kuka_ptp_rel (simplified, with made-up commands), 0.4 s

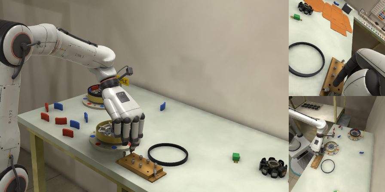R joints -36 5 110 -64 98 91, 485 145 910, 0 0 -100, 26 -97 0, 5, tips 21 48 176, 22 86 179, 9 62 106, -14 57 94, -30 55 85. Torso joints 371. Base. Camera 12 -907 1544, 41 83 -37, 90 -43 4

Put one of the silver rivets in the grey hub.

PTP_REL {A1 0.18, A2 0.72, A3 -0.42, A4 0.11, A5 -0.43, A6 0.22}
